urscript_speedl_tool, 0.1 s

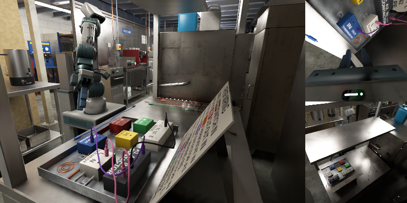R -257 183 571, 7 81 -58, 57 -51 -64, 28. Base. Camera 356, 0 28 96, 100 -1 0

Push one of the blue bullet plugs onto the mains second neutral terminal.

speedl(in_tool([0.045, -0.131, 0.016, 0.15, -0.36, -0.67]), a=5)
rq_move(191)
set_base([0.000, 0.000, 0.00])
